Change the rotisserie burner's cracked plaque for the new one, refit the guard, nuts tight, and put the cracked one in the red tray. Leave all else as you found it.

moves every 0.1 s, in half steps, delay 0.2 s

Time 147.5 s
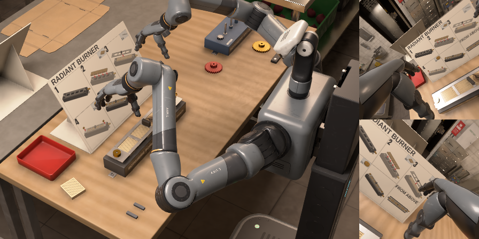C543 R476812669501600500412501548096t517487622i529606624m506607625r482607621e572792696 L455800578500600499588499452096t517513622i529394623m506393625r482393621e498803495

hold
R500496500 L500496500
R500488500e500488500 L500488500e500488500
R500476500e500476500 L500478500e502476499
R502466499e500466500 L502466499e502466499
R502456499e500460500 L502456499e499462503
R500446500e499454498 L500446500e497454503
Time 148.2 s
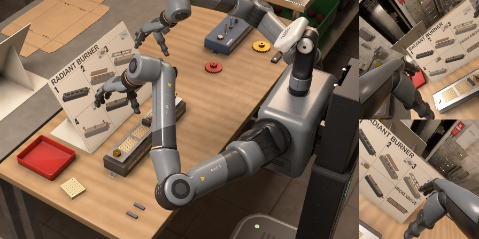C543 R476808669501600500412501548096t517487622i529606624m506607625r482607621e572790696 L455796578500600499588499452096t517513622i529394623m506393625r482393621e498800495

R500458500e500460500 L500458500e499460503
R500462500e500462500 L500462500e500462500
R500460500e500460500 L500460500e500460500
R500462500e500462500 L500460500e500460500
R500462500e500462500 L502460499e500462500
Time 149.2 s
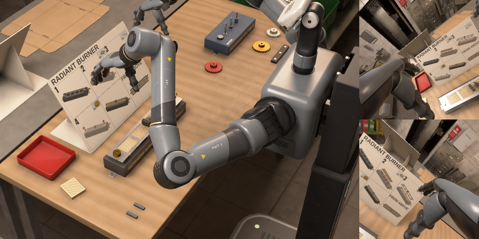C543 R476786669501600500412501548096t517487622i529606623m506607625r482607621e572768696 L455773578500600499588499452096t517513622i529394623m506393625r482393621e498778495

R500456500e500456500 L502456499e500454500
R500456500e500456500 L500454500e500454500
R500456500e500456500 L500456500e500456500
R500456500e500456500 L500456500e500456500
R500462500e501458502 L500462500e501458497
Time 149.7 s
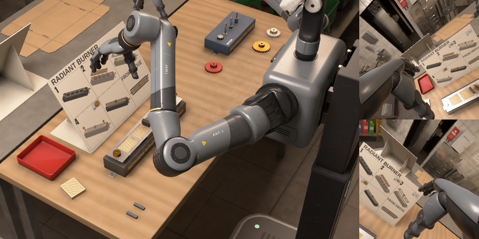C543 R476772669501600500412501548096t517487622i529606623m506607625r482607621e572753696 L455760578500600499588499452096t517513622i529394623m506393625r482393621e498764495

R502472499e503464503 L500470500e505464496
R501482502e503480503 L500482500e500476496
Re500492500
R499498498
hold
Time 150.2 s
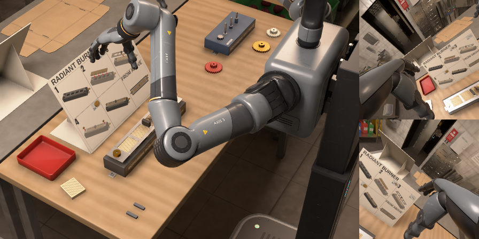C543 R476766669501600500412501548096t517487622i529606623m506607625r482607621e573746696 L455753578500600499588499452096t517513622i529394623m506393625r482393621e498756495

hold
hold
hold
Lr500504501
Lr502523500
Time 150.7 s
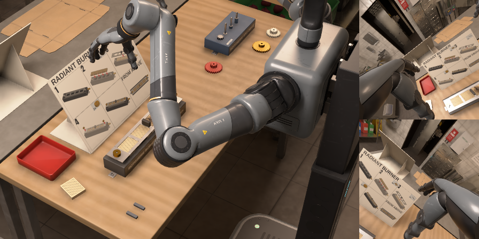C543 R476766669501600500412501548096t517487622i529606624m506607625r482607621e572746696 L455753578500600499588499452096t517513622i529394623m506393625r482393621e498756495

Lr505557482
Lr505560457
Lr503541450
hold
Lr500502487
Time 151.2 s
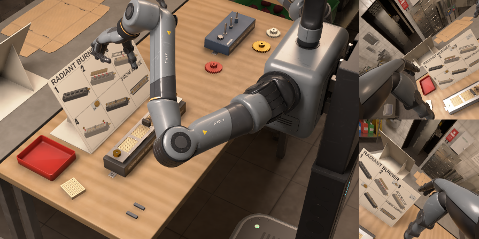C543 R476766669501600500412501548096t517487622i529606623m506607625r482607621e572746696 L455753578500600499588499452096t517513622i529394623m506393625r487459584e498756495

Lr500500494
Lr500499496
Rr500497501
Rr502477499
Rr505443481
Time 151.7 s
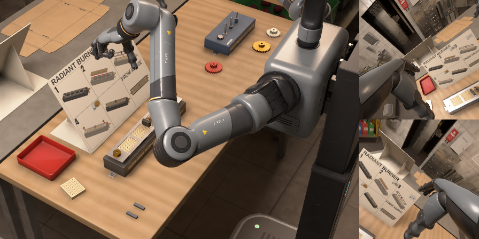C543 R476766669501600500412501548096t517487622i529606624m506607625r482606621e572746696 L455753578500600499588499452096t517513622i529394623m506393625r487460567e498756495

Rr505440456
Rr503460450
hold
Rr500498487
Rr500500494
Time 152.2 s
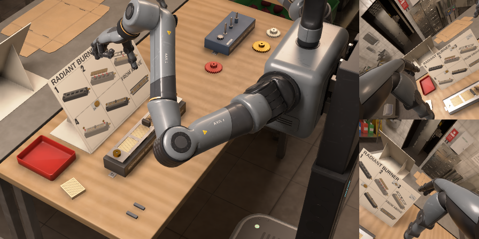C543 R476766669501600500412501548096t517487622i529606623m506607625r487540573e572746696 L455753578500600499588499452096t517513622i529394623m506393625r487460567e498756495

hold
R498502496496500502500
R496506486490500502500
R493508470481500506500
R489510457471502509500e501514502
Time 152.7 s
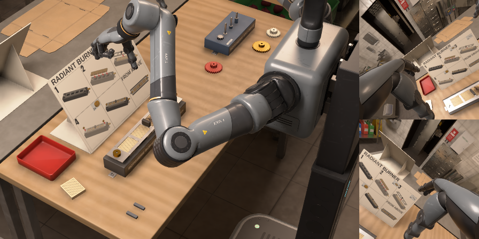C543 R476766668500600498412501548096t517487622i529606623m506607625r487540567e572746696 L455753578500600499588499452096t517513622i529394623m506393625r487460567e498756495

R486512445461504511500e501514502
R486510434450506511500e501522502
R485504423439508510500e502534504 Le504496498
R486494416427512509500e504538505
R489482413416516507500e509542505
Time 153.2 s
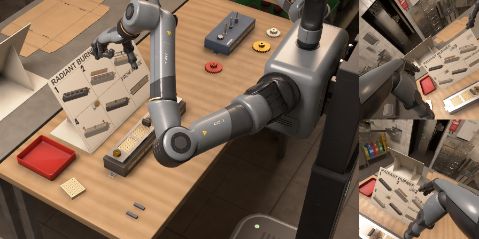C543 R472769652491593464414511549096t517487622i529606623m506607625r487540567e572751697 L455753578500600499588499452096t517513622i529394623m506393625r487460567e498757495

R491470416404520501500e508548503
R490452428393524496500e506554499
R487436447383528489500e511556500
R486426469375532481500e514558498
R484420498366532475500e515562495
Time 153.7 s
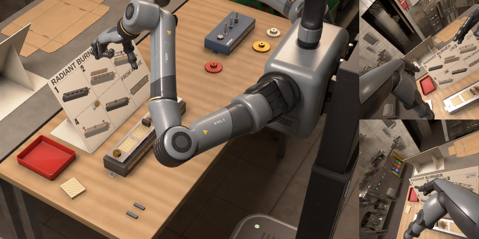C543 R468758629476534409422550539096t517487622i529606623m506607625r487540567e574762697 L455753578500600499588499452096t517513622i529394623m506393625r487460567e498756495

R478422525359532469500e516564493
R475436546359530465500e515562489
R473452558364526465500e511556486
R475474562366522466500e508554483
R479496564371520466500
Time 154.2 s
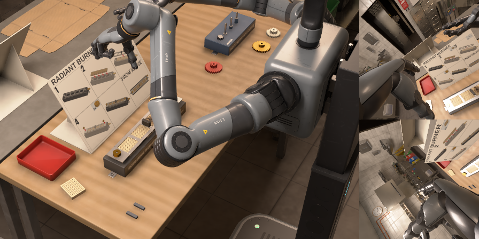C543 R461735634445440442445578470096t517487622i529606623m506607625r487540567e577777696 L455753578500600499588499452096t517513622i529394623m506393625r487460567e498756495

R482518567373518467500
R486542567373518467500
R490568566373520465500e506546475
R498590558374522464500e507540477
R506606548378524467500e508542474
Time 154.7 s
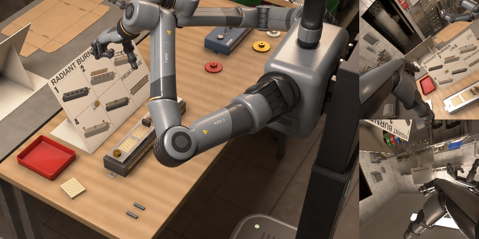C543 R455740655421448534451518415096t517487622i529606623m506607625r487540567e579790691 L455753578500600499588499452096t517513622i529394623m506393625r487460567e498756495

R514620535382526467500e508542474
R523626522387528468500e510538474
R534628507396532468500e511536475
R543626494405534468500e511532475
R550620484413536467500e509530476
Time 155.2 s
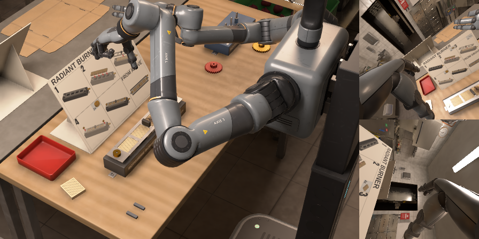C543 R459773666431534564428453448096t517487622i529606623m506607625r487540567e582801684 L455753578500600499588499452096t517513622i529394623m506393625r487460567e498756495

R556610477422536467500e509528476
R559600471431536469500e509526476
R560586467440536470500e508522479
R560574467449534470500e504518480
R556562468459532472500e505516482
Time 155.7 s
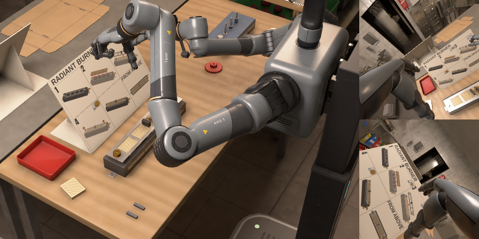C543 R476807659470591530408465516096t517487622i529606623m506607625r487540567e586810677 L455753578500600499588499452096t517513622i529394623m506393625r487460567e498756495

R550552471467528475500e504514485
R545540473473524479500e505512487
R538530478478518481500e504510489
R530522484485514485500e501508493
R522516490491510489500e501506493
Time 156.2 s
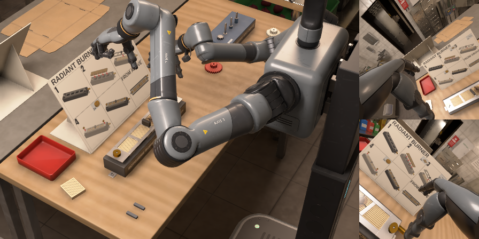C543 R490821650495600505411493545096t517487622i529606623m506607625r487540567e587814673 L455753578500600499588499452096t517513622i529394623m506393625r487460567e498756495

R513508494495506494500e500502496
hold
hold
hold
R499504498t500505502i499495501m500494500 L500518500500506500500t500495502i499505501m500506500
R499510498t500511502i499489501m500489500 L497538499503512501500t500489502i499511501m500511500
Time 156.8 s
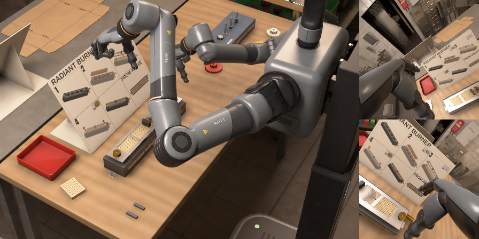C543 R493823649500600500414500550096t517487622i529606623m506607625r487540567e588815672 L455753578500600499588499452096t517513622i529394623m506393625r487460567e498756495

R497512499t500511502i499489501m500488500 L494562496503518501500t500489502i499511501m500512500
R498510501t500510500i499488500m500488500 L493582494500524500500t500490500i499512500m500512500
R500510500t500510500i499488500m500488500 L491598495500528500500t500490500i499512500m500512500
R500512500t500509500i499489500m500488500 L491604495500530500500t500491500i499511500m500512500
R500514500t500512500i499490500m500488500 L492608497500532500500t500488500i499510500m500512500
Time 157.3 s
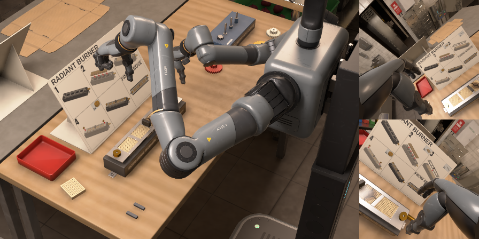C543 R493825648500600500413500550078t517499624i528593625m506594625r487540567e588815672 L454766578500600500581500441078t517501624i528407625m506406625r487460567e503762489

R500514500t500510500i500495500m500495500 L492610497500532500500t500490500i500505500m500505500
R500514500t500499500i500500499m500499500 L491610495500532500500t500501500i500501500m500501500
R500514500t500509499i500494499m500494499r500500499 L489608496501530502500t500491499i500506499m500506499r500500498
R500516500t500500499i500498500m500498500r500501500 L489608496501530502500t500500499i500502500m500502500r500500499
R500516500t500504500r500501500 L491606495500532500500t500496500
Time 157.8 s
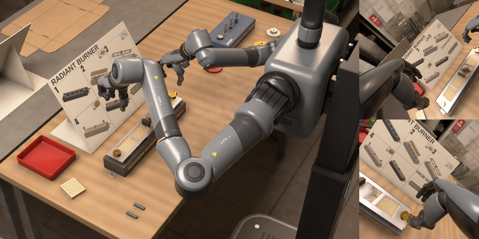C543 R493829648500600500413500550053t517511624i527581624m506581625r487540567e590816672 L452798576500600500557500418053t517489624i527420625m506419625r487460567e512778484

R500512500r500500501 L494600496500530500500r500500501
R500508500 L495590498500526500500
R500508500 L496576500500522500500
R500508500 L497560499500518500500
R500508500 L499546498501512502500
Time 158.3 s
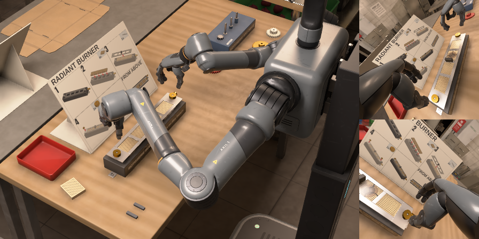C543 R493832648500600500413500550047t517515624i526578625m506579625r487540567e591817671 L450823575500600500535500406047t517485624i526422625m506421625r487460567e514786486

R500506500 L499532498501508502500
R502504499 L500516500500506500500
hold
L500500500
hold
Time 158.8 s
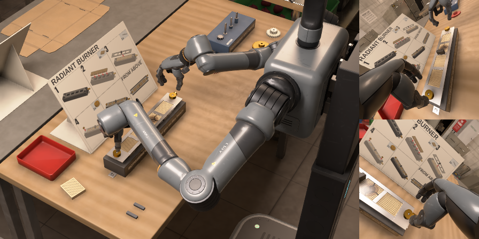C543 R493834648500600500413500550047t517515624i526578625m506579625r487540567e592817671 L449834575500600501524500403047t517485624i526422625m506421625r487460567e514790487

R500502500 L500502500
R503514497 L501514497
R507528492 L501528493
R506534493 L502536495
R503534497 L501536497
R500528500 L500528500
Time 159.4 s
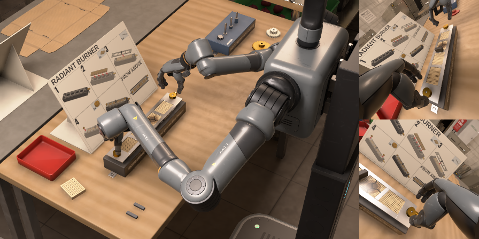C543 R494838647500600500413500550047t517515624i526578625m506579625r487540567e593818671 L449838574500600500524500403047t517485624i526422625m506421625r487460567e515791487

R501520502 L500520500
R500510500
L500502500
hold
hold
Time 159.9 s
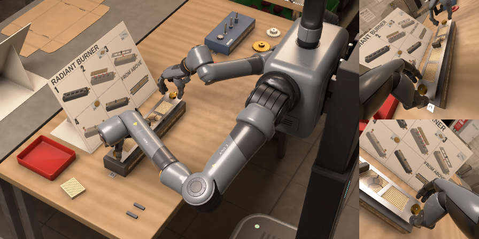C543 R494844647500600500413500550047t517515624i526578625m506579625r487540567e596819670 L449844574500600500524500403047t517485624i526422625m506421625r487460567e516793488

R501502502 L501502502
R501508502 L501506502
R500510500 L500510500
R500510500 L500512500
R500510500 L500512500
R500512500 L500510500
R500500500 L500500500
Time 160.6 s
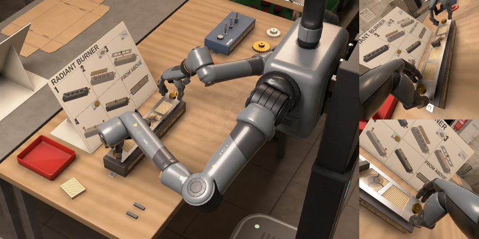C543 R494845647500600500413500550047t517515624i526578625m506579625r487540567e596819670 L449846574500600500524500403047t517485624i526422625m506421625r487460567e516794489

hold
Rt500499500
hold
hold
hold
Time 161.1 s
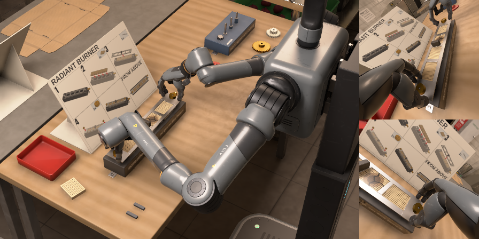C543 R494846647500600500413500550047t517515624i526578625m506579625r487540567e596819669 L449846574500600501524500403047t517485624i526422625m506422624r487460567e516794489

hold
L502500499
hold
R501504502
R501510502
R500500500
hold
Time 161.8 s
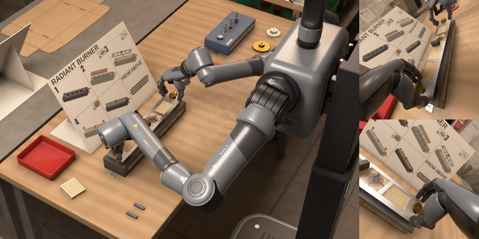C543 R494846647500600500413500550047t517515624i526578625m506579625r487540567e596819669 L450846574500600500524500403047t517485624i526422625m506421625r487460567e516794489

hold
hold
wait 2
R503498501t500503500i500498500m500498500 L500498500t500497500i500502500m500502500
Rt500505500i500495500m500495500 Lt500495500i500505500m500505500
R500498500t500505500m500495500 Lt500495500
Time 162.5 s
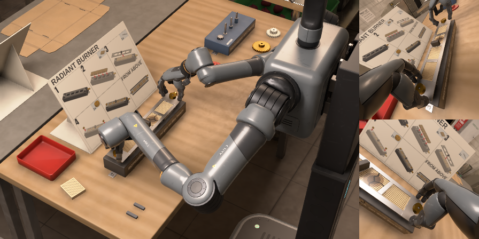C543 R494846647500600500413500550047t517515624i526578625m506579625r487540567e596820669 L450846574500600500524500403047t517485624i526422625m506421625r487460567e516794489

Rt500505500i500495500m500495500 Lt500495500i499505500m500505500
Rt500505500i500495500m500495500 Lt500495500i499505500m500505500
Rt500504500i500495500m500495500 Lt500495500i499505500m500505500
Rt500505500i500495500m500495500 Lt500495500i499506500m500505500
Rt500505500i500495500m500495500 Lt500494500i499506500m500505500
